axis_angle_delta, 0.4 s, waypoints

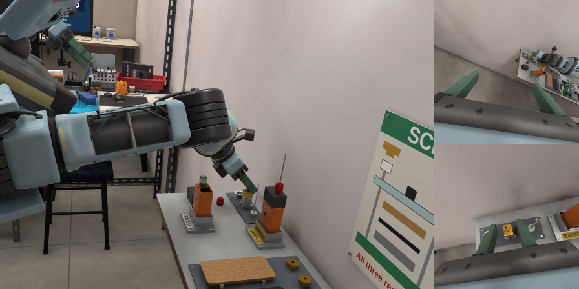R 702 -77 68, 65 -17 -74, -25 -97 1, 40. L 374 357 315, 66 -38 -65, -18 -92 35, 110. Base. Camera 37 -884 552, 52 78 -34, 85 -52 12

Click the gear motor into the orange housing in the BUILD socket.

right position: 0.0 0.1 0.0; rotation: -0.30 -0.80 0.53 0.3; gripper: 0.0
base: 0.0 0.1 0.0
